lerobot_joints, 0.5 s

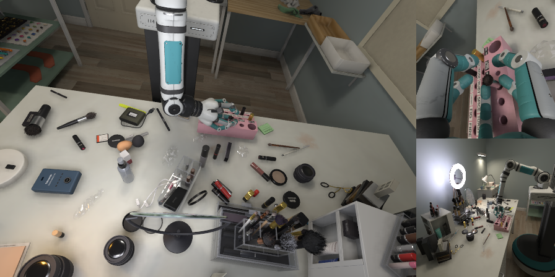R joints -11 61 108 83 71 18, 438 312 108, -23 91 -35, -2 -36 -93, 45, tips 0 -30 146, 28 -9 147, 18 25 146, -18 25 147, -28 -9 147. Torso joints 720. Base. Camera 973 160 661, -60 9 -80, -4 99 14
{"j1.pos": -10.7, "j2.pos": 60.6, "j3.pos": 108.4, "j4.pos": 82.5, "j5.pos": 70.7, "j6.pos": 17.9, "grip.pos": 28, "thumb_x.pos": 0.0, "thumb_y.pos": -30.2, "thumb_z.pos": 146.4, "index_x.pos": 28.2, "index_y.pos": -9.2, "index_z.pos": 146.8, "middle_x.pos": 17.9, "middle_y.pos": 24.8, "middle_z.pos": 146.4, "ring_x.pos": -18.0, "ring_y.pos": 24.7, "ring_z.pos": 146.7, "little_x.pos": -28.4, "little_y.pos": -9.4, "little_z.pos": 146.6, "t1.pos": 719.9, "forward.pos": 0.0, "left.pos": 0.0, "turn_left.pos": 0.0}

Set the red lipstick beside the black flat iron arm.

{"j1.pos": -8.0, "j2.pos": 58.2, "j3.pos": 101.0, "j4.pos": 72.2, "j5.pos": 71.7, "j6.pos": 26.3, "grip.pos": 30, "thumb_x.pos": 0.0, "thumb_y.pos": -32.2, "thumb_z.pos": 146.4, "index_x.pos": 30.2, "index_y.pos": -10.3, "index_z.pos": 146.8, "middle_x.pos": 18.9, "middle_y.pos": 25.8, "middle_z.pos": 146.3, "ring_x.pos": -19.1, "ring_y.pos": 25.7, "ring_z.pos": 146.7, "little_x.pos": -30.4, "little_y.pos": -9.4, "little_z.pos": 146.6, "t1.pos": 720.0, "forward.pos": 0.0, "left.pos": 0.0, "turn_left.pos": 0.0}
